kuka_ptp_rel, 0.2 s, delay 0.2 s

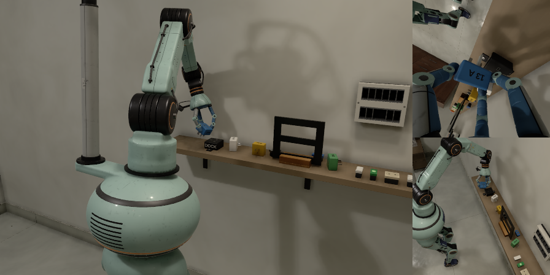R joints -22 35 91 -23 65 36, 467 109 97, -12 -38 -92, 99 -4 -12, 40, tips 0 -52 146, 11 10 147, -12 10 147. Torso joints 291. Base. Camera -827 -667 533, 82 49 -30, 51 -86 -1

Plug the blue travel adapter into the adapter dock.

PTP_REL {A1 -1.62, A2 3.14, A3 -0.70, A4 -8.34, A5 2.11, A6 5.67}
GRIP(25.1)
